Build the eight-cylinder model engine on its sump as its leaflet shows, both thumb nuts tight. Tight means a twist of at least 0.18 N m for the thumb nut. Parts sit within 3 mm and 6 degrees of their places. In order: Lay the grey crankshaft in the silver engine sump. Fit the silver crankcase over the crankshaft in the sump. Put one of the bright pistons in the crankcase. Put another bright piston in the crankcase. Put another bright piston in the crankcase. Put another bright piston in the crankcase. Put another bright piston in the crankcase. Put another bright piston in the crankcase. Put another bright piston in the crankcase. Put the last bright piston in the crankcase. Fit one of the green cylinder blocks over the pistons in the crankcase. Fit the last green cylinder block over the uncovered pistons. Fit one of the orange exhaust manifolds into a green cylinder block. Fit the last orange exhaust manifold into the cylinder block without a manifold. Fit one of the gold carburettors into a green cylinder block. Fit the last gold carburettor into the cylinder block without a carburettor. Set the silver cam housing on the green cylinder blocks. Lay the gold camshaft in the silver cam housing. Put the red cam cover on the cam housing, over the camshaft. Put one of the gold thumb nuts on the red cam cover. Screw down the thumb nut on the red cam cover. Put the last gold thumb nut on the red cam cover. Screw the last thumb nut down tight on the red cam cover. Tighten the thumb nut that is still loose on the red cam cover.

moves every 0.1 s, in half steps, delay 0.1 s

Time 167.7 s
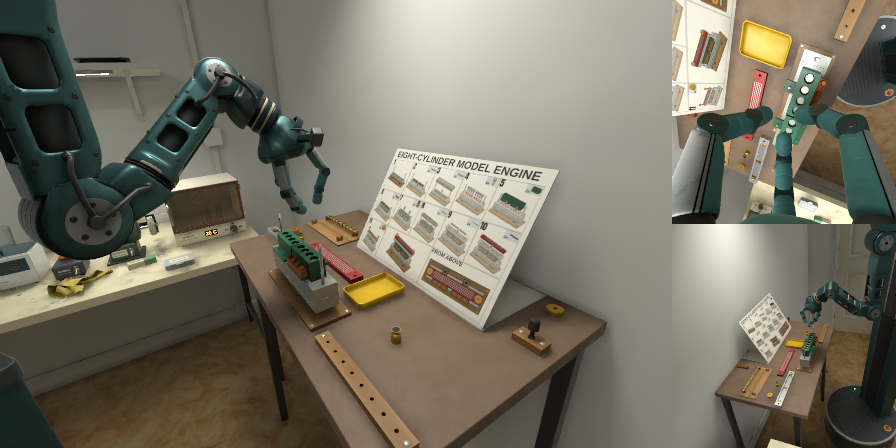C522 R481545395521598508406522473029t500476652i520511652m481511652e421528339

B570500499
B572500499
B571500499
B569500499
B564500499
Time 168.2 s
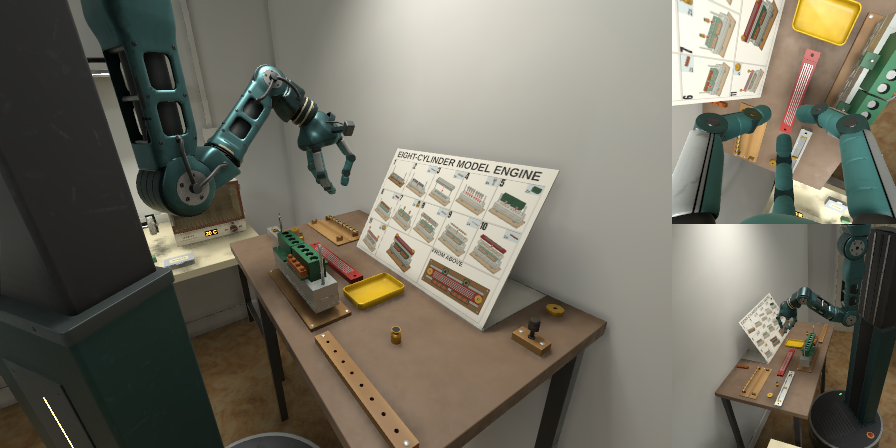C522 R495546427521598508406522473032t500475652i521512653m479512652e435528372

B559500499
B552500499
B543500499
B533500500
B522500500
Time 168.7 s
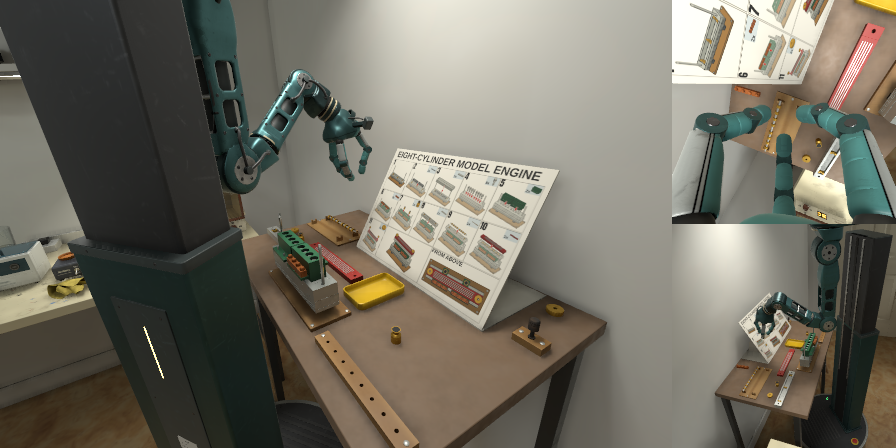C522 R506546454521598507406522474032t500475652i521512653m479512652e446528398

B511500500
hold
hold
hold
hold
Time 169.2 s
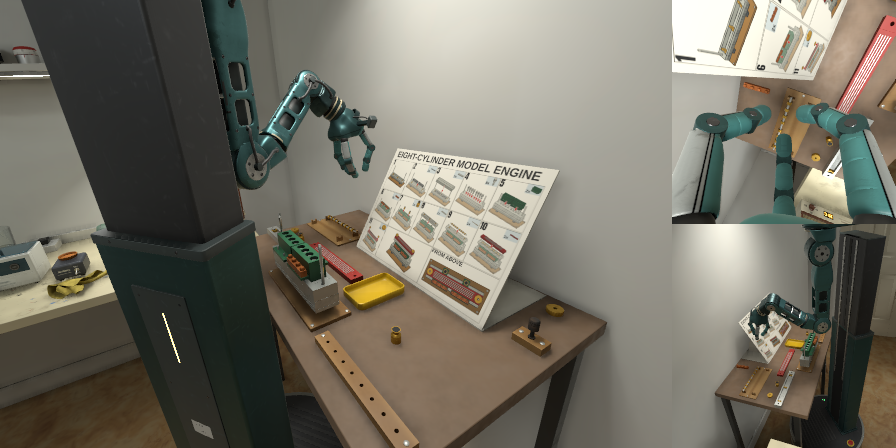C522 R508545459521598507406522474032t500475652i521512653m479512652e449528404

hold
R494510516501508502500
R485522526502518504500
R477538542500532506500
R475554558501544508500
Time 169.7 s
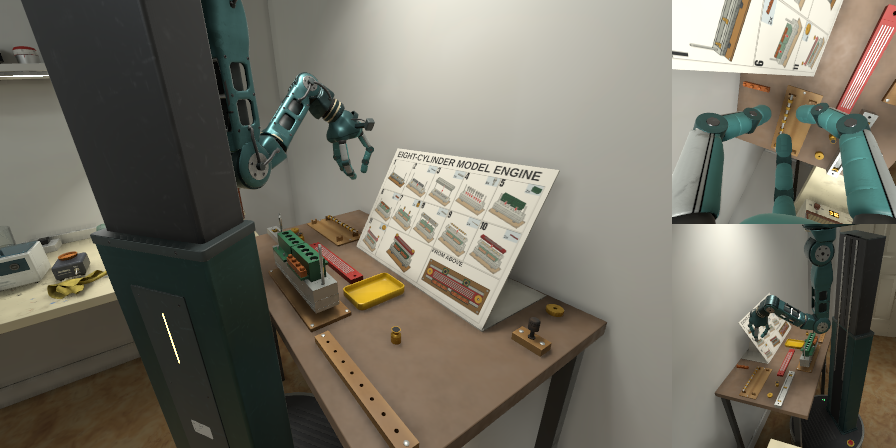C522 R507548462520598507404521479032t500475652i521512653m479512652e449528405

R479568569504556509500
R489580572505566511500
R507584564507570512500
R524586553509572511500
R545586535511572511500
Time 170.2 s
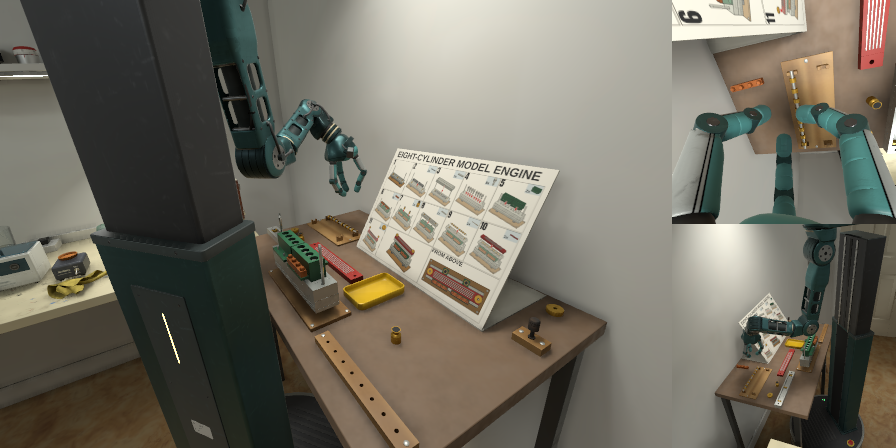C522 R503565478513599501405512529032t500475652i521512653m479512652e456527422

R562582524512570508500
R572574511511562506500
R571564503510552502500
R558546498507540501500
R540530496504526500500
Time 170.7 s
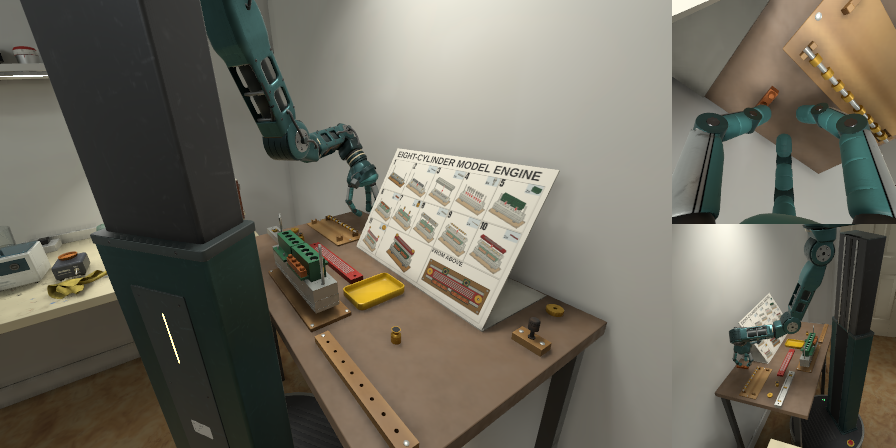C522 R518586483508600504436502577032t500475652i521512653m479512652e469520438

R520514496503512501500
R506504498502504499500
hold
hold
R500518500
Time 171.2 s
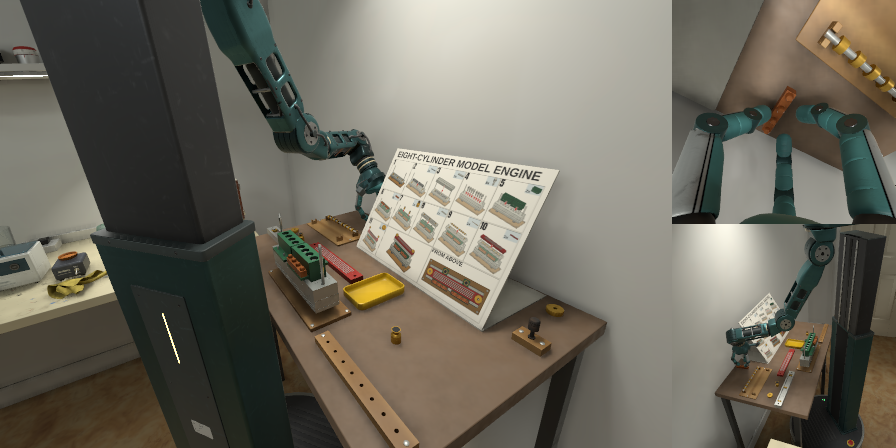C522 R524589483509599506446500584032t500475652i521512653m479512652e473518441

R501534502498498501500
R501538502
R499532503
R498520501
hold
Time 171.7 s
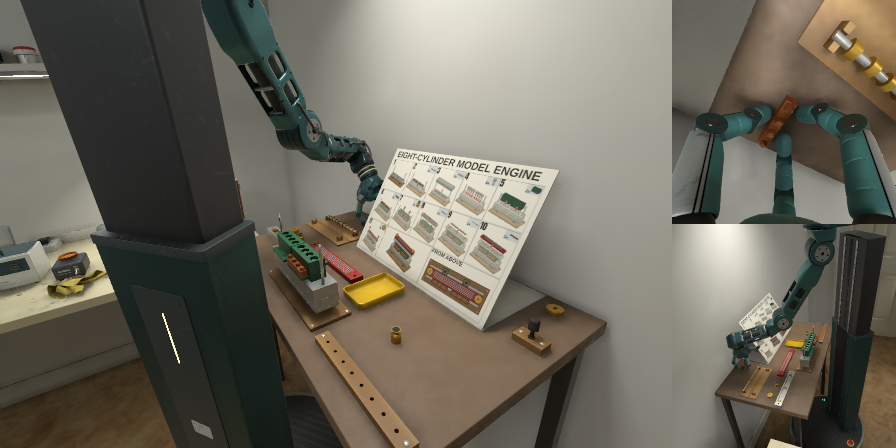C522 R524596483508600505445500584032t500475652i521512653m479512652e475516443

R499504498
Ri502501501
Rt500503500i499499501m502499500
Rt500509500i494497501m507496500
Rt500512500i491495501m510494500
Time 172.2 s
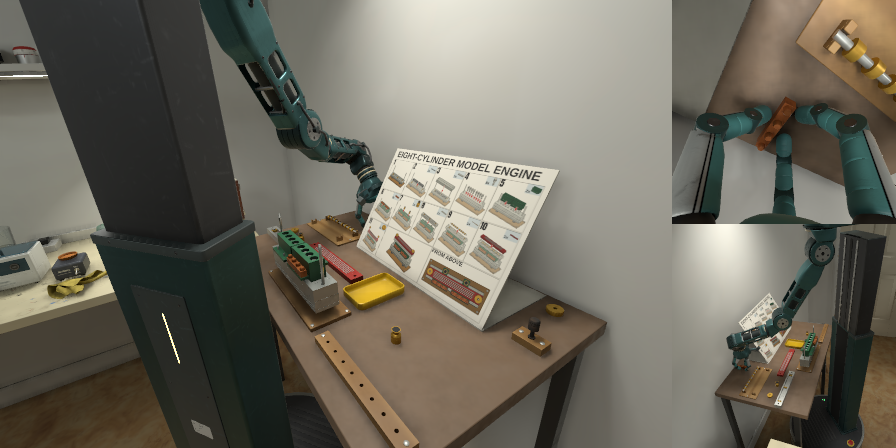C522 R523597483508600505445500583029t500477653i520511652m480512653e475516444

Rt500504500i497498500m503498500
Rt500503498i496498498m504497497
Rt500506495i493496495m508496494
Rt500508495i491495495m509494494
Rt500508496i493496496m507496496
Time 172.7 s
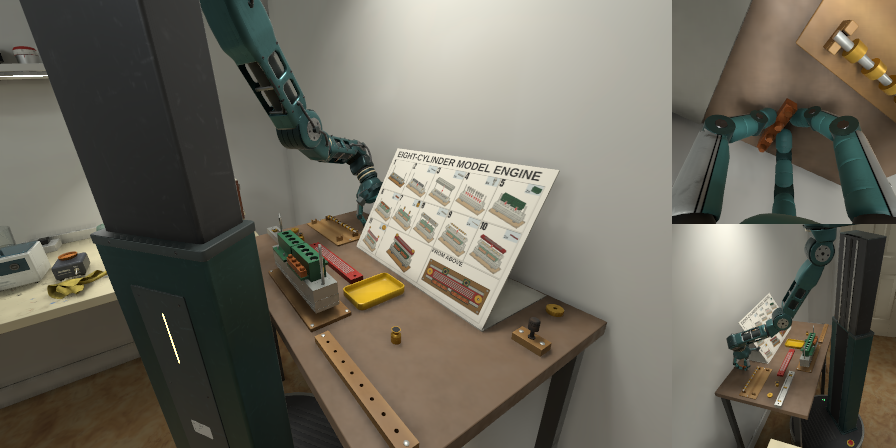C522 R524597483508600505445500584015t500482652i513508651m487508651e475516444

Rt500509497i493496497m508496497
Ri493496497
hold
R502498499
R502484499
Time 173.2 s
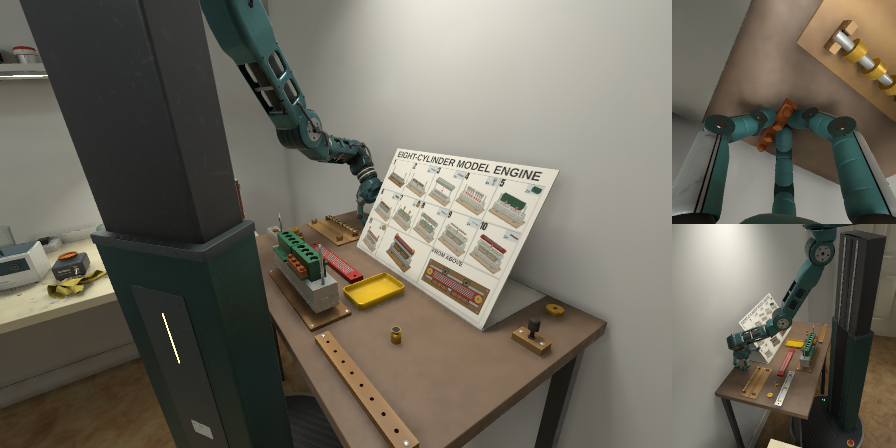C522 R524597483508599505445500583013t500482652i511506650m489506650e475516444

R498468501
R488462507502490499500
R473468518502480499500
R451476529500464500500
R433478541500450500500
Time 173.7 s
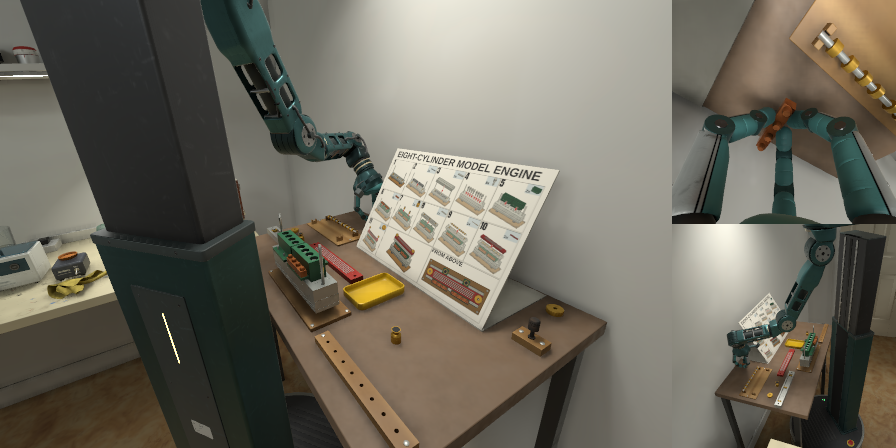C522 R520590485508599507437500578012t500481653i511506650m490506650e472518440

R421478549500440500500
R416476553500436500500
R414476554500434500500
R413476556500434500500
R412478554500434500500
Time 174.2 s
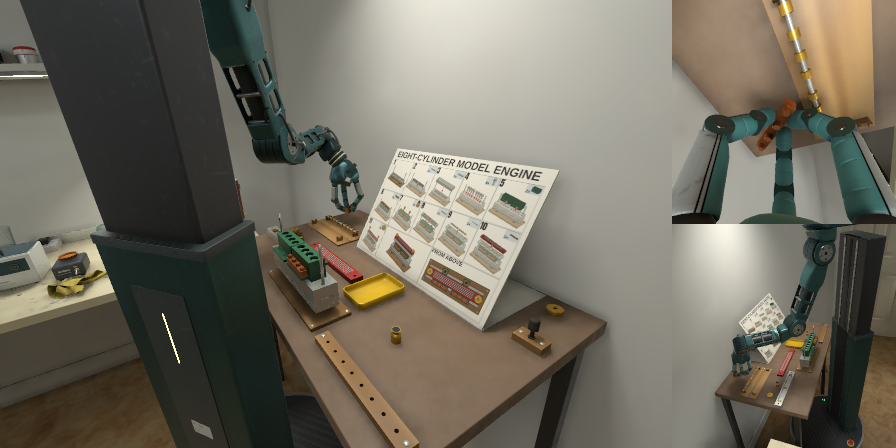C522 R499584498504599509406500534012t500481653i510506650m490506650e461522437

R413478556501434502500
R412480554501432502500
R415480555501434502500
R421484550503440501500
R432488544503446501500
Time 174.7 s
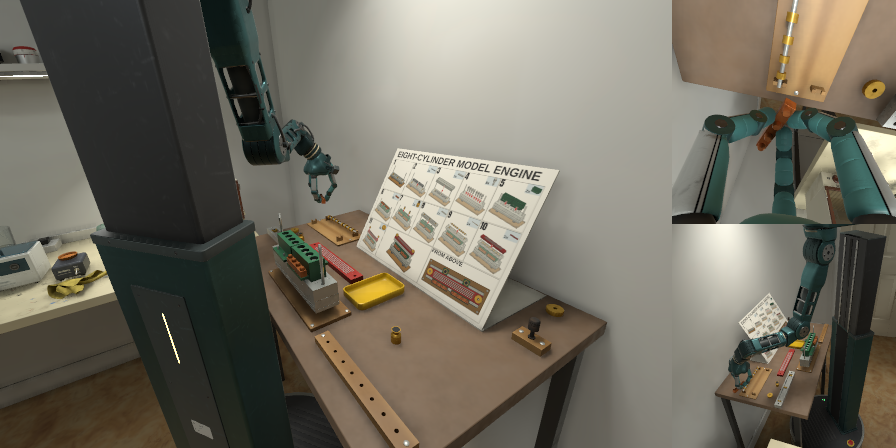C522 R477579513498600509403500476012t500481653i510506650m490506650e454523437

R449498532501460502500
R466504523501474502500
R483504511501486502500
hold
hold
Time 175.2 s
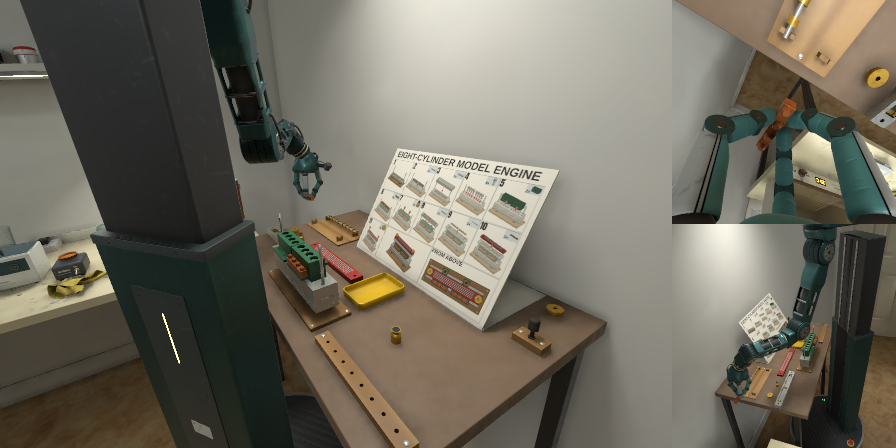C522 R466578519495599509413500450012t500481653i510506650m490506650e452522439

hold
hold
hold
B497500500
B489500500
R499500498 B478500500
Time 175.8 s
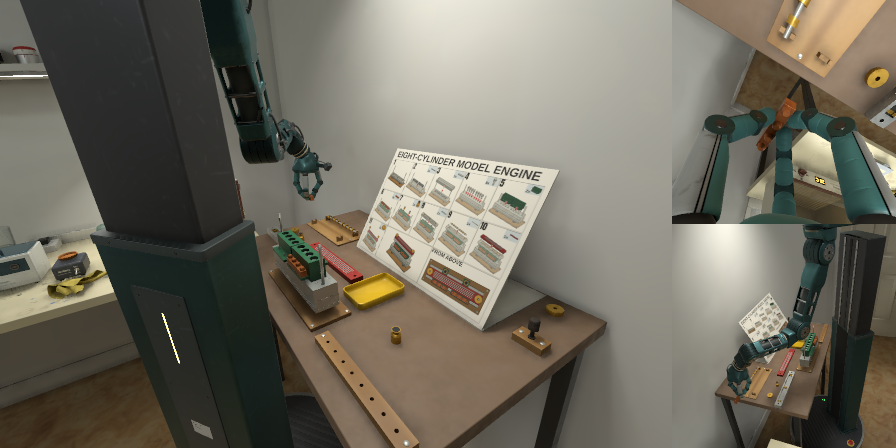C522 R466579519494599509413500451012t500481653i510506650m490506650e452522439

B465500500
B454500500
B445500500
B438500500
B433500500
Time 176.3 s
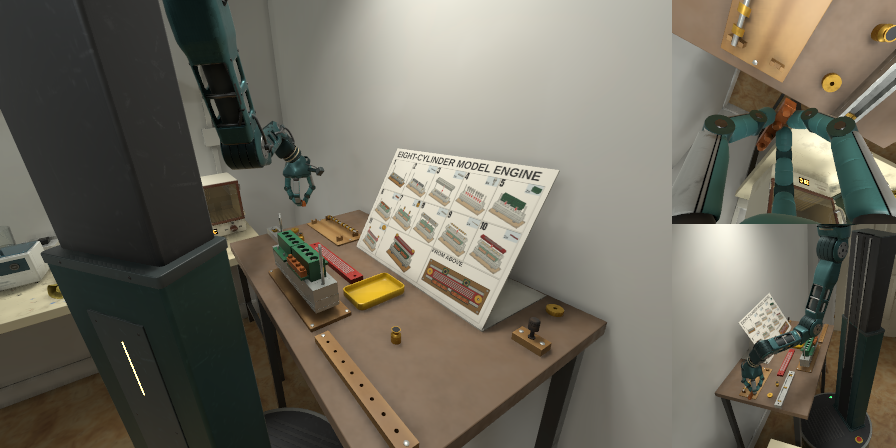C522 R459579502494599509413499451012t500481653i510506650m490506650e444522422

B431500500
B431500500
B433500500
B437500500
B444500500
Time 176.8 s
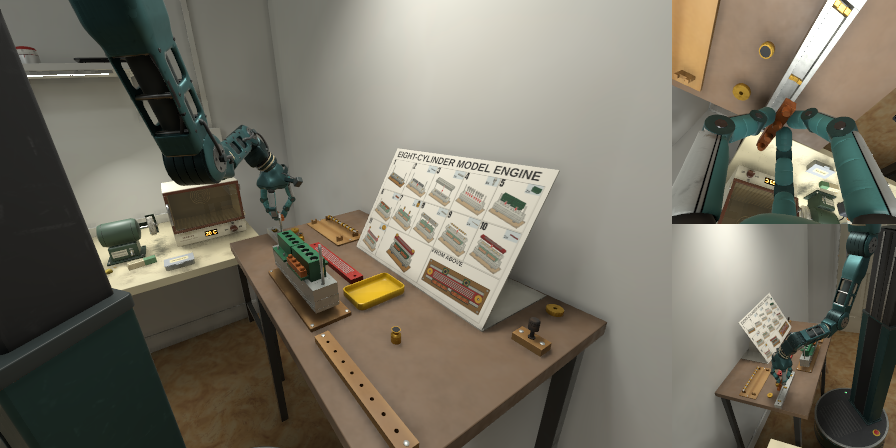C522 R446579469495599509413500451012t500481653i510506650m490506650e431522389

B453500500
B464500500
Rt500510495i496496497m504496497 B475500500
Ri496496497m504496497 B487500500
Ri496496497m504496497
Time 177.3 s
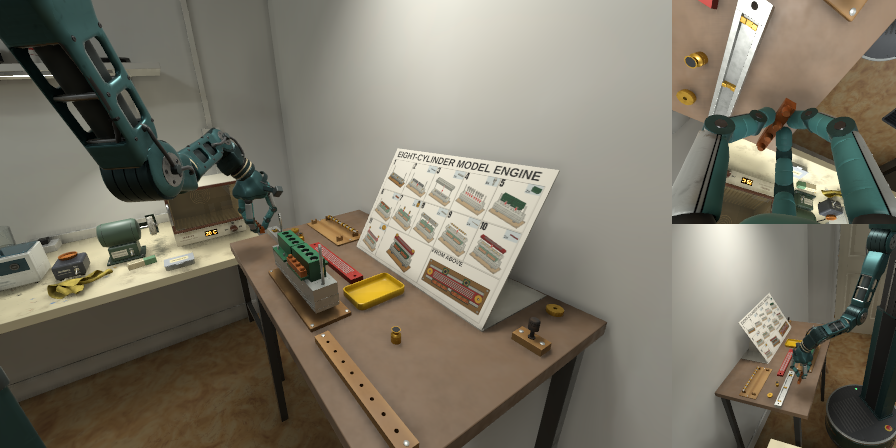C522 R437578448495599509413500451012t500481653i510506650m490506650e422522369

Ri496496497m504496497
Ri496496497m504496497
Ri496496498m504496498
Ri496496498m504496498
Ri496496498m504496498
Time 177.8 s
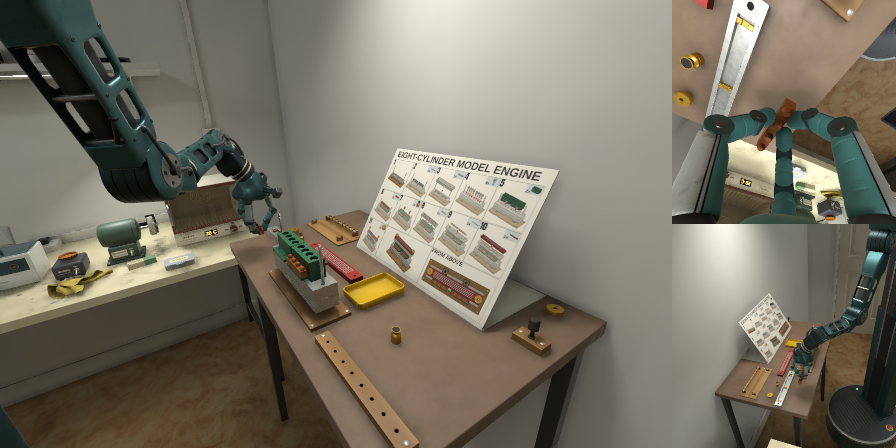C522 R437579448494599509413500451012t500481652i510506650m490506650e422522368

Ri496496497m505496497
Ri496496497m505496497
Ri496496497m504496497
Ri496496497m504496497
R499504498i496496498m504496497
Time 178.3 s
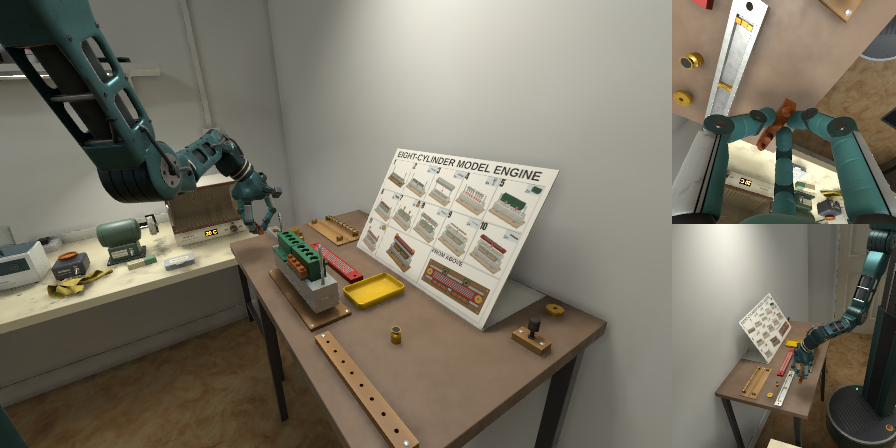C522 R437579448494599509413500451012t500481652i510506650m490506650e422522368

R498516496i496496498m504496497
R498534494i496496498m504496498
R497552493i496496497m504496497
R496560491i496496497m504496497
R497552493i496496497m504496497
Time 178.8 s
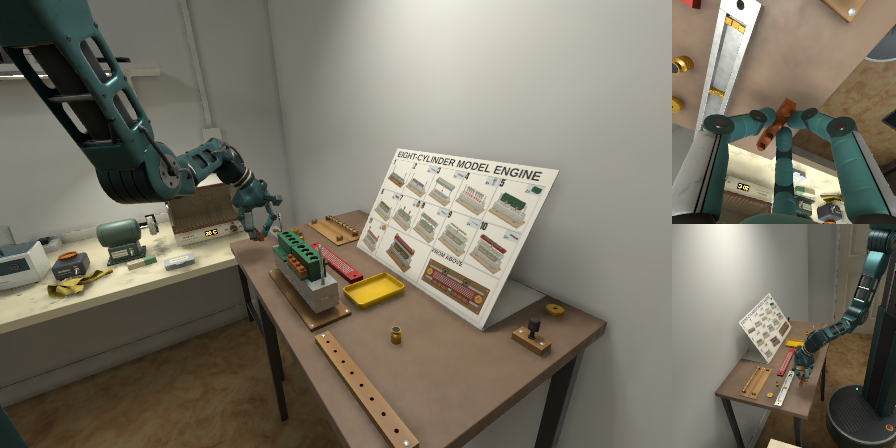C522 R436585447495599509413500451012t500481652i510506650m490506650e422522367

R498536494i496496497m504496497
R499518498i496496498m504496498
Ri496496498m504496498
R500500500i496496498m504496498
Ri496495497m504496497
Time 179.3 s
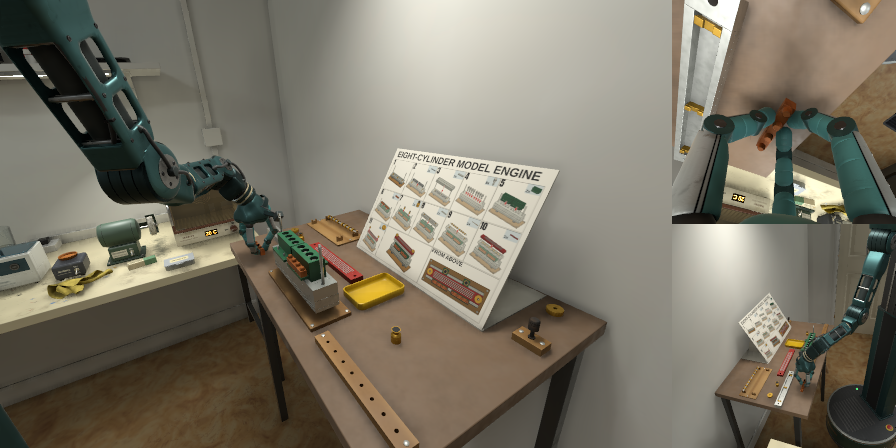C522 R436593446494599509413500451012t500481652i510506650m490506650e422522367

R499500498501500497500i496495497m504496497
R497504499508502492500i496495497m504496497
R497510499511502489500i496495497m504496497
R497518499510502492500i496495497m504496497
R499520498507500495500i496495497m504496497
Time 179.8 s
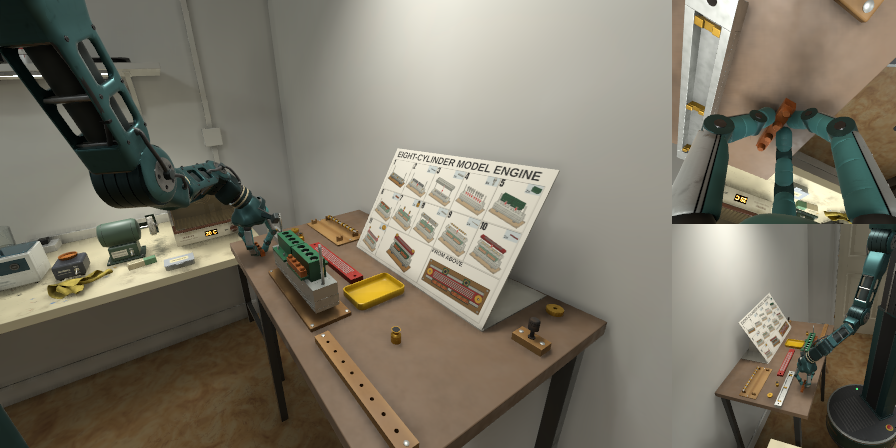C522 R436595446500599514413507452012t500481652i510506650m490506650e421523365

R499514498
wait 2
R500500500
hold
Rt500509496
Rt500505497i500500499m500500499
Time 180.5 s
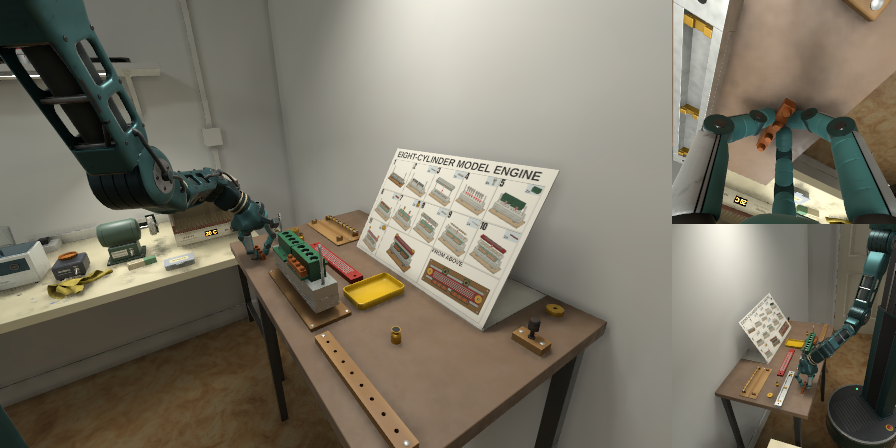C522 R435597445501599516413509452012t500481652i510506650m490506650e420523364

Rt500499499i506504501m494504501
Rt500496500i510506503m490506503
Rt500496500i510506503m490506503
Rt500496500
Rt500499500i507504502m498501501
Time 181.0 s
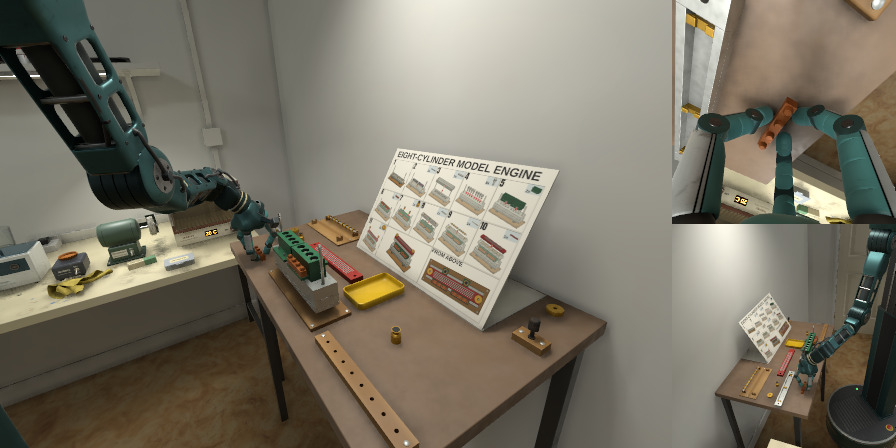C522 R435597446501599516413509452027t500477652i517510651m480511652e420523365

hold
Ri507504502
hold
Ri507504503
R501498497t500496500i510506502m496502499
R501480497t500490500i516510502m492505499
R503466503498502494500t500485501i522513501m487507500
R510464520497502484500t500483500i516510499m485509500
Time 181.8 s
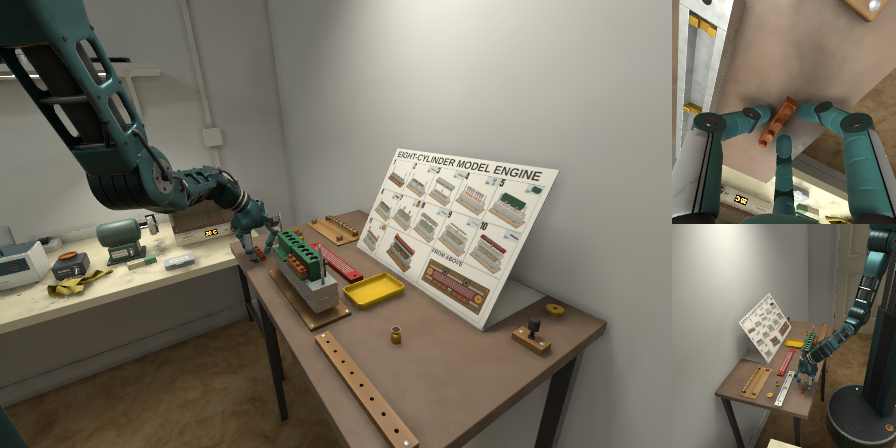C522 R436595445501599516413509452041t500472652i527516653m477513652e420523364

R517472530497502473500t500482500i511507499m484509500
R518480532496502469500t500482500i509505499m483510500
R513486527496502476500i507504500
R509492516498500486500
Ri502501500
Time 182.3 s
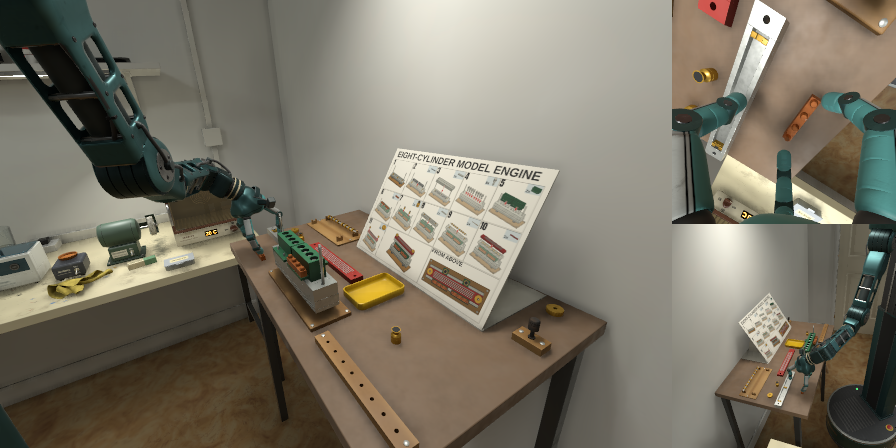C522 R440589451521597513415524453091t500446653i547527652m454527653e418520372

hold
hold
hold
R500514500
R500526500
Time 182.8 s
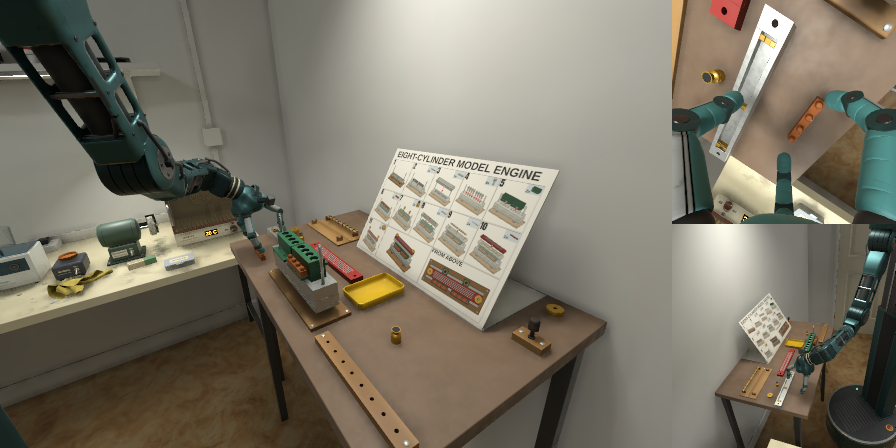C522 R440588452523596513416526452096t500444653i549528652m451528652e417520373

R499530498
R499524498
R500514500
R500506500
hold
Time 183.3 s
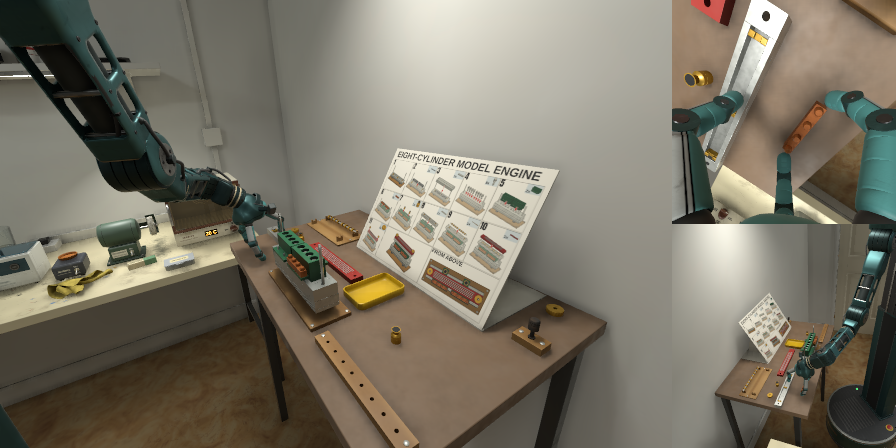C522 R440594452523596513416526452096t500444653i549528652m451528652e417519375

hold
R500500500t500502500i498499500m502499500
R500500500501502502500t500508500i493496500m507496500
Rt500501500i498499500m502499500
Rt500505500i493496500m507496500
Ri497498500m503498500
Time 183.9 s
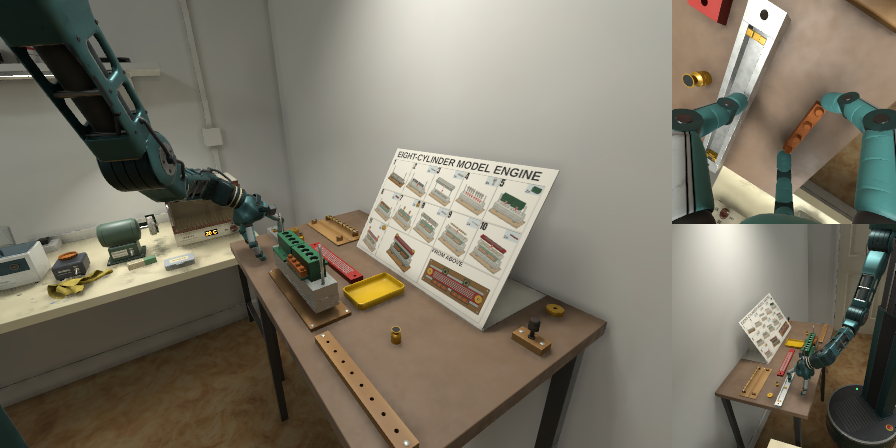C522 R440594452522597513415526453086t500449653i545526653m455526652e417519375

Rt500504500i496498500m504498500
Rt500501500i499500500m501500500
Rt500503499i495497499m505497499
Rt500506499i490494499m510494499
Rt500507499i489493499m511493499
Ri489494499m511494499
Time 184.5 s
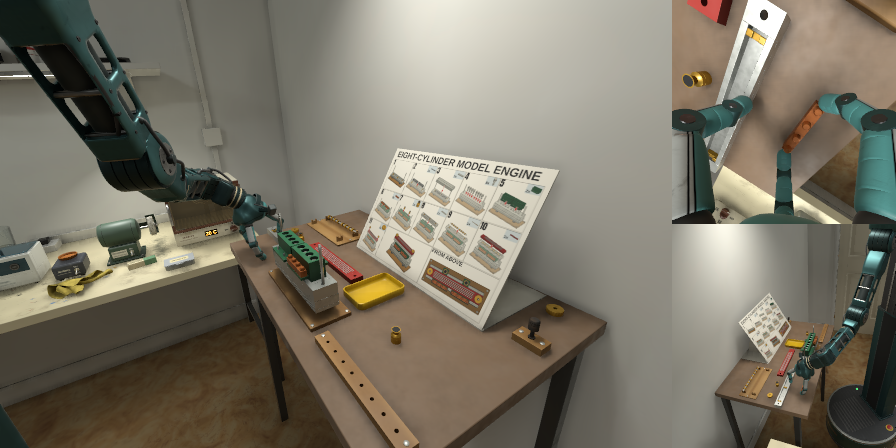C522 R440594452522597513415526453079t500455652i543525652m457525652e417519375

hold
R501498502t500497501i497498500m503498500
R500482500t500496501i496498500m504498500
R501462497i495497500m505497500
R508446484
R518436466i493496500m506496500
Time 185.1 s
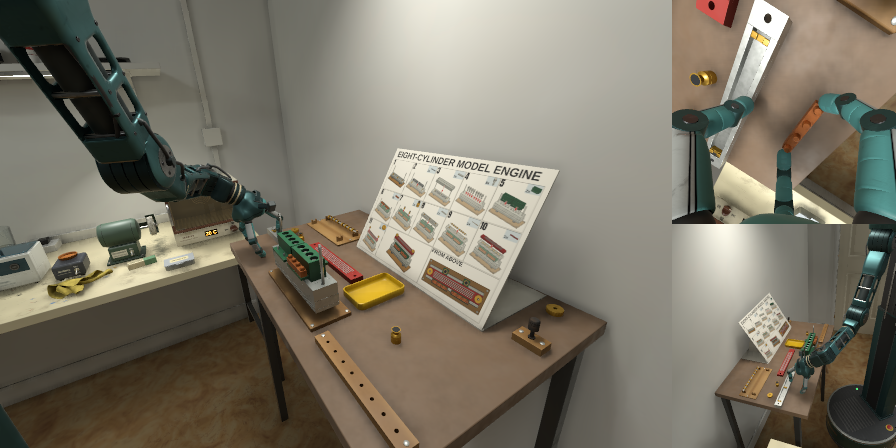C522 R440591452522597513415526453079t500455653i543525653m457525653e418520373

R532422443i493496499m507496499
R543408426i492495499m508495499
R550402412
R552406407i491495499m509495499
R556414401i491495498m510494498
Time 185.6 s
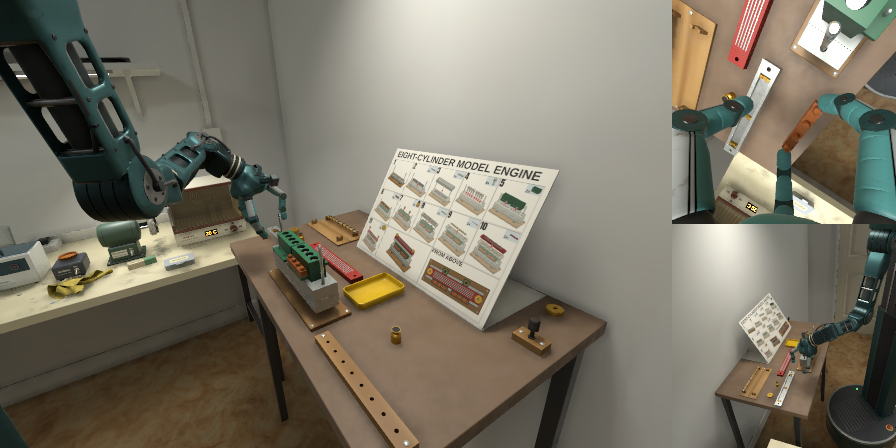C522 R448570437522597513415526453079t500455653i542524653m457525653e421526355

R556426401i490494498
R552454407m511494498
R545486420i489494498
R534528440i489493498m511493498
R522556460i488493498m512493498
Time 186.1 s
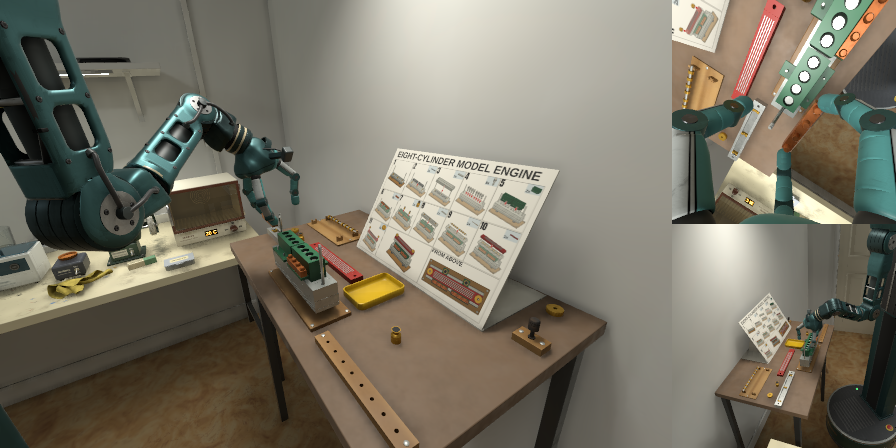C522 R461555413522597513415526453078t500455653i542524653m458524653e421528337

R512564478
R505552491i487493498m513493498
R502530499i487492498m513492498
Ri486492498
Ri486492497m514492497
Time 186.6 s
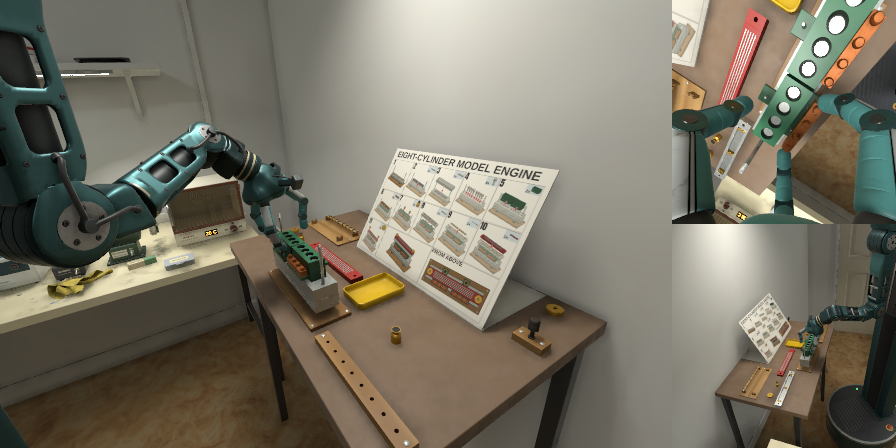C522 R465567407522597513415526453078t500455653i542524653m458524653e419528329

Ri485491497m515491497
hold
Ri484491497m516491497
R500502500
R503506503499502498500i483490497m517490497
R503508503499504498500
R503508503i483490496m517490496
R501508502i482490496m518490496
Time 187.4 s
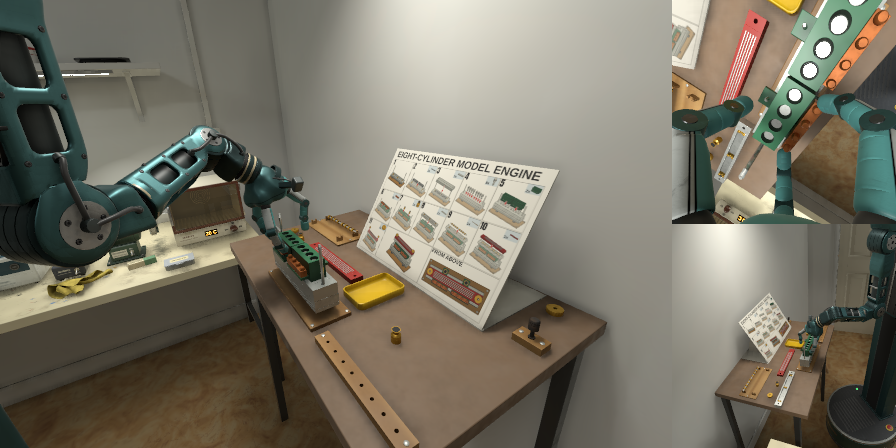C522 R465569408523596512415526454078t500455653i542524653m458524653e419528330

R500506500
R500504500i481489496m519489496
hold
hold
Ri480488496m520489496
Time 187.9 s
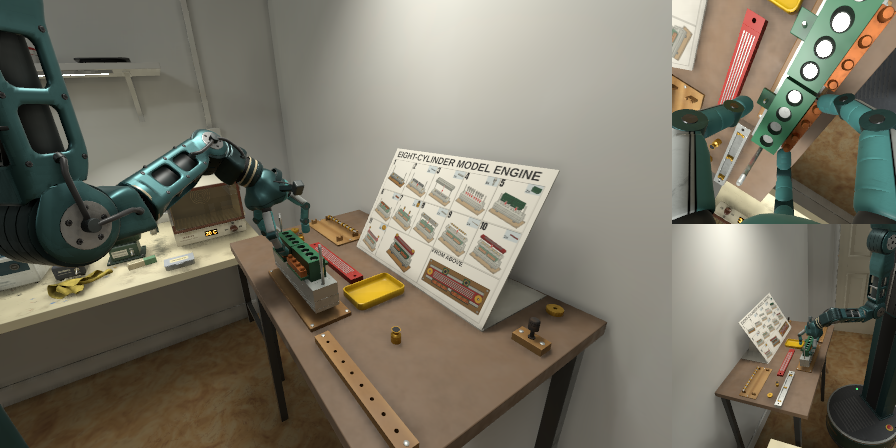C522 R465570408523596512415526455078t500455653i542524653m458524653e419528330

Ri480488495m520488495
Rt500494500i485491497m515491497
Rt500490500i489494498m511494498
R498500501i490494498m510494498
Ri491495498m509495498
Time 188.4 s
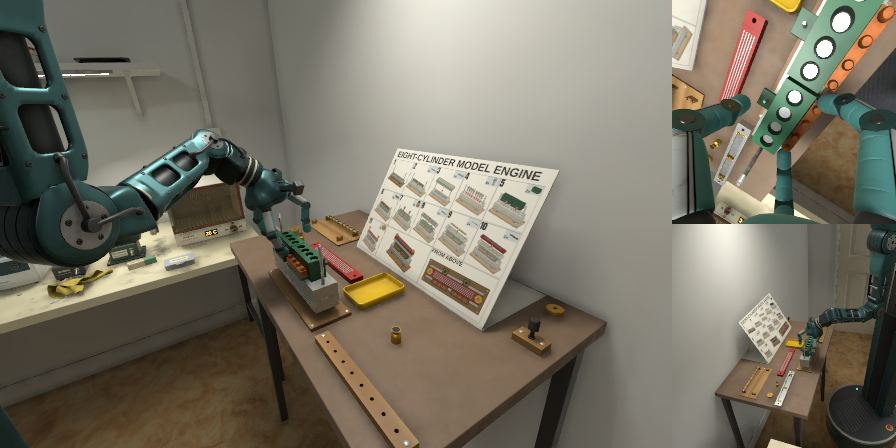C522 R465570408523596512415526455081t500450653i542524653m458524653e419528330

Ri492495498m508496498
Ri493496499m506496499
Ri494496499m505497499
Ri495497499m504497499
Ri496498500m503498500
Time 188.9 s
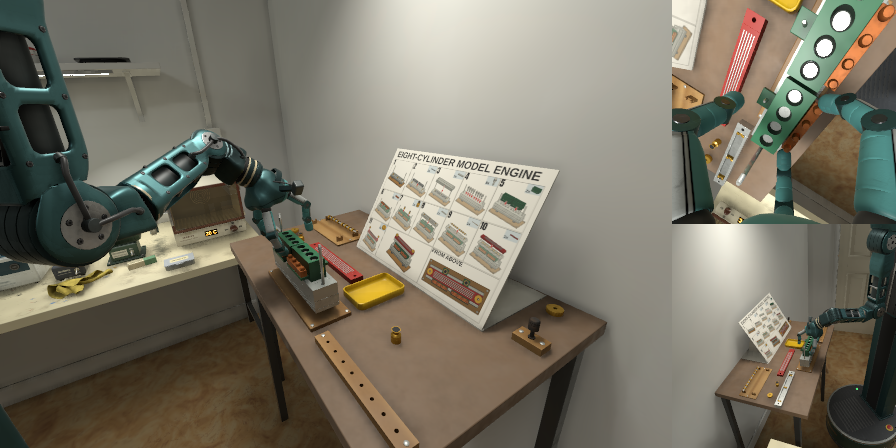C522 R465570408523596512415526455085t500445653i543525652m458524652e419528330

Rm502499500
Ri497499500
Ri498499500m501500500
Ri499499500m499500500
Ri500500499
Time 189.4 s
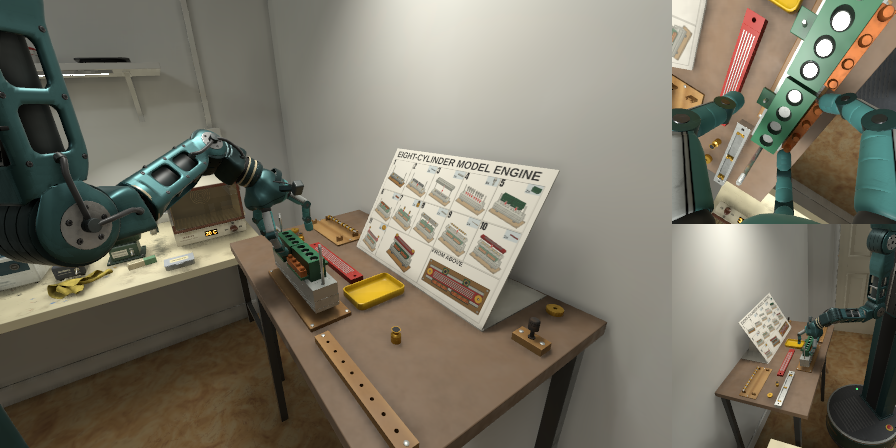C522 R465570408523596512415526455086t500445653i543525652m457525652e419528330

Ri501500500m498501500
Ri503501500m497502500
Ri504502501
Ri504502500m497502500
hold
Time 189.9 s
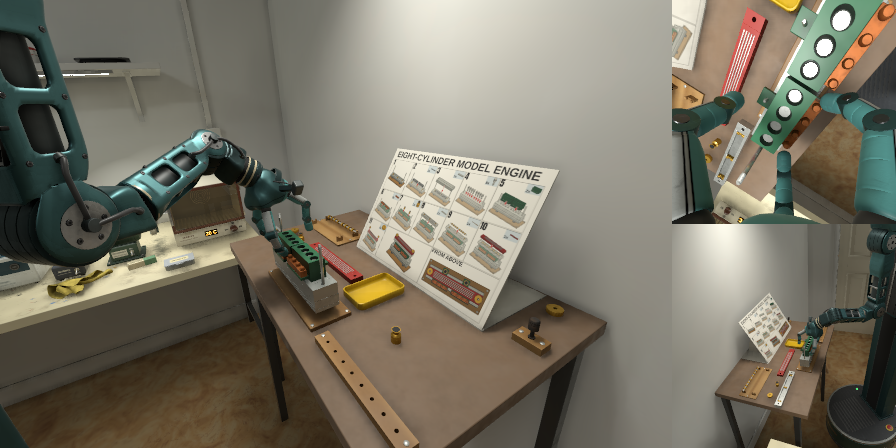C522 R465570408523596512415526455091t500445653i546526653m454527652e419528330

hold
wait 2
R500482500t500505500i495497500m505497500
R506464498500502500500t500510500i490494500m510494500
R522450486498510505500t500512500i489494500m511494500
R543450473496522510500t500512500i490494500m510494500
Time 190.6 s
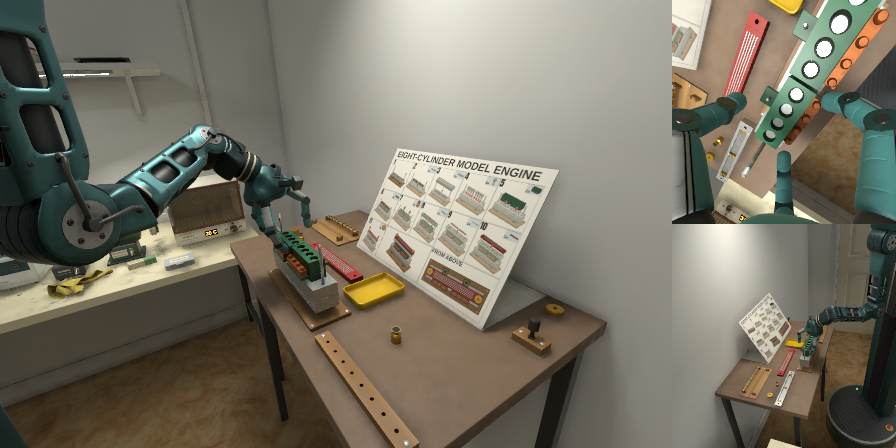C522 R466567408524596512415526455084t500449653i544525652m456525652e419528330

R565452453494534516500t500512500i490494500m510494500
R580456438493542518500t500513500i490494500m510494500
R586464425493546520500t500513500i490494500m510494500
R584472417494548522500t500508500i490494500m510494500
R579482410497550523500t500506500i496498500m504498500
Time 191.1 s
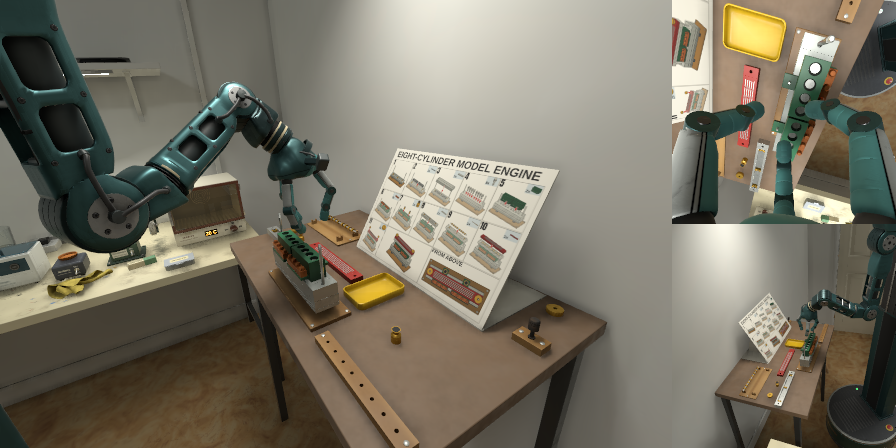C522 R481555395512599503402512482047t500469653i528516652m472516652e424528340

R579490408499550522500t500504500i496498500m504497500
R580504412501550523500t500504499i497498499m503498499
R584518415503550523500t500507497i492495497m508495497
R583536419505548522500t500501500i499500500m501500500
R580552423506546519500t500498501i500500501m500500501
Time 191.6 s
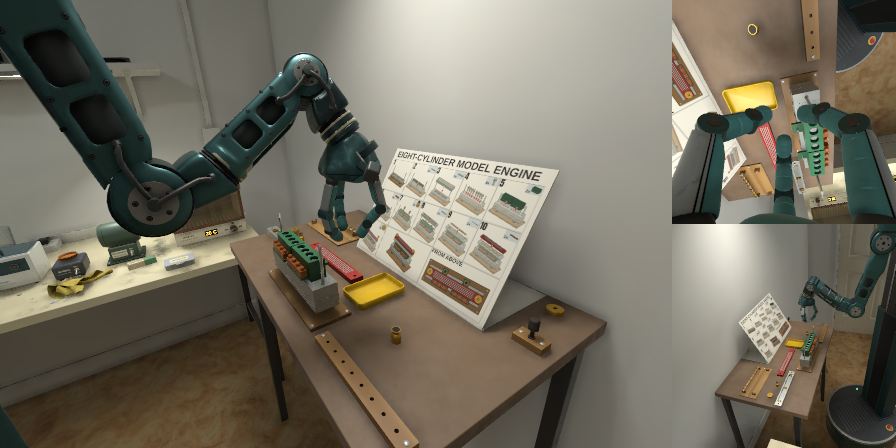C522 R502554372491600503404490525029t500478652i520512651m480512651e439526346

R571576431504540516500
R558596443505534513500
R538608462506524508500
R523604477503516503500
R511584489
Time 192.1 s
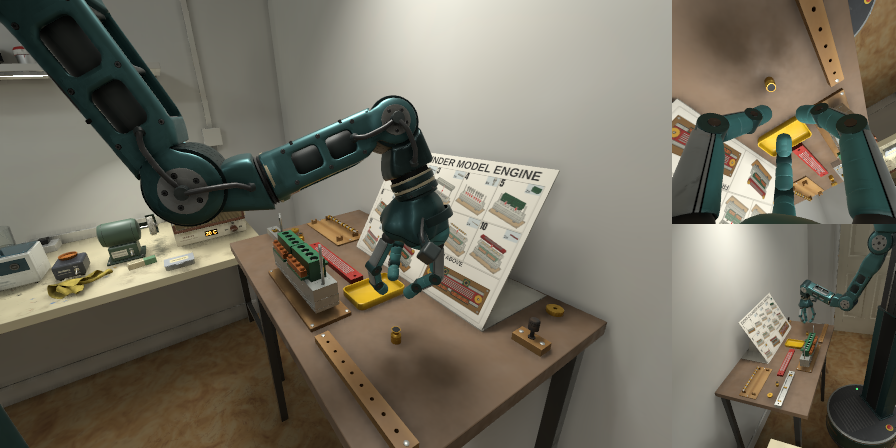C522 R518574356478597514419474553031t500476653i520512652m480512652e452522343

R503560497
R500532500499500498500
hold
hold
hold
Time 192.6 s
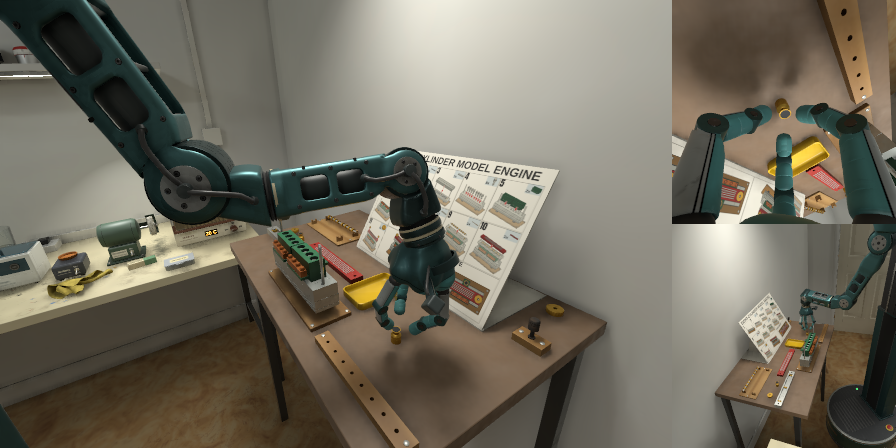C522 R519587355478596515421474556031t500476653i520512652m480512652e453521343

R501516502
R501530502
R500536500
R500530500499502498500
R499518498
